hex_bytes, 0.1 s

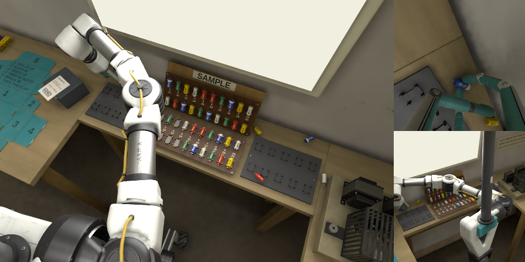R -329 867 702, 27 93 24, 94 -31 13, 41, tips 0 53 154, 12 7 200, -12 7 200. Base. Camera 873, -2 88 47, 100 2 0

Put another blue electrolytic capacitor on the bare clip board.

80980F7D0800800800DA5800800800800800800800800800800800800
